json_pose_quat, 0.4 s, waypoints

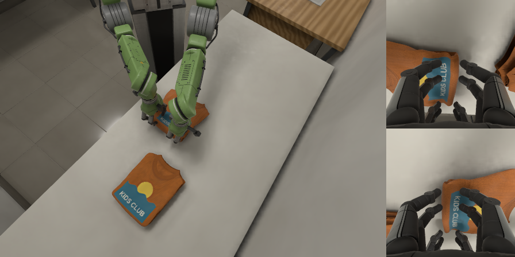R 438 -151 862, 4 3 -100, -64 77 0, 35, tips 18 -25 147, 18 25 147, -18 25 146, -18 -25 146. L 545 -72 862, -4 -3 -100, 63 -77 0, 34, tips 19 25 146, 18 -25 146, -18 -26 146, -18 25 146. Base. Camera 810 -150 1622, -33 18 -93, 30 95 8
{"right": {"position": [0.438, -0.151, 0.862], "rotation": [0.027, -0.338, 0.941, 0.008], "gripper": 0.035, "thumb": [0.018, -0.025, 0.147], "index": [0.018, 0.025, 0.147], "middle": [-0.018, 0.025, 0.146], "ring": [-0.018, -0.025, 0.146]}, "left": {"position": [0.545, -0.072, 0.862], "rotation": [0.008, 0.942, 0.335, -0.025], "gripper": 0.034, "thumb": [0.019, 0.025, 0.146], "index": [0.018, -0.025, 0.146], "middle": [-0.018, -0.026, 0.146], "ring": [-0.018, 0.025, 0.146]}, "base": [0.000, 0.000, 0.000]}

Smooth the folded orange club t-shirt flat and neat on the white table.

{"right": {"position": [0.405, -0.128, 0.885], "rotation": [0.017, -0.546, 0.838, 0.007], "thumb": [0.018, -0.026, 0.147], "middle": [-0.018, 0.025, 0.147], "ring": [-0.018, -0.025, 0.147]}, "left": {"position": [0.530, -0.034, 0.885], "rotation": [0.003, 0.839, 0.543, -0.019], "index": [0.018, -0.026, 0.147], "middle": [-0.018, -0.025, 0.146], "ring": [-0.018, 0.025, 0.147]}}
